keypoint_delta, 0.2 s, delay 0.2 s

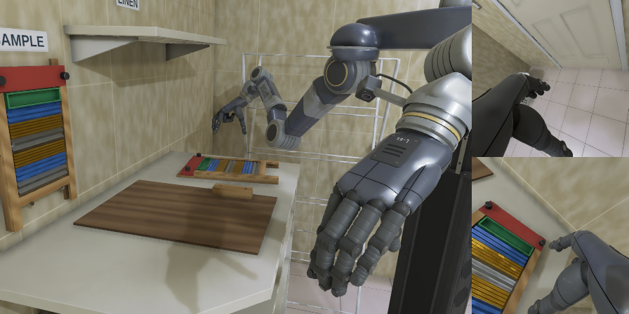R -14 288 1343, 0 100 0, -99 0 12, 96, tips 16 -12 123, 23 101 126, 6 106 126, -10 40 66, -21 39 60. L 141 205 335, 0 100 0, 85 0 52, 96, tips 15 12 123, 21 -106 124, 4 -106 125, -13 -107 122, -28 -104 102. Base. Camera 426, 1 28 96, 100 -4 0

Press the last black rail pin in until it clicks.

done
